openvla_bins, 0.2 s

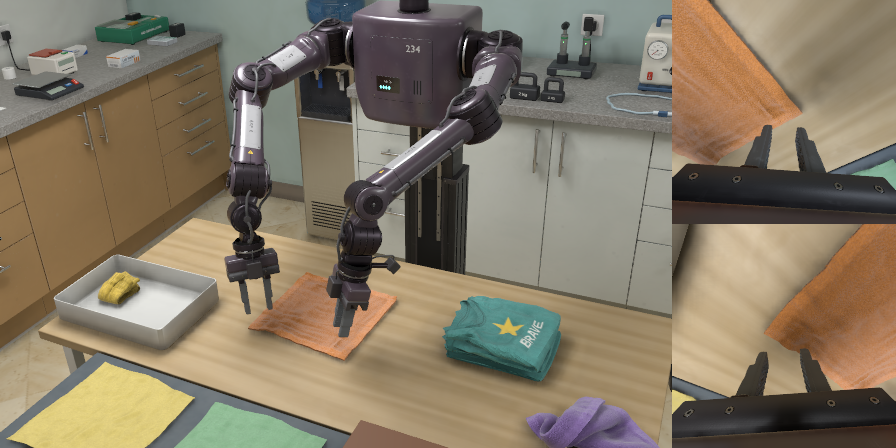R -172 182 1623, 12 96 25, 96 -18 23, 38. L 11 214 1526, -18 90 40, 29 44 -85, 28. Base. Camera 985, -5 -88 -47

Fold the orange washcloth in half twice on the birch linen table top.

128 133 131 128 128 128 77 127 135 131 128 128 128 66 128 128 128
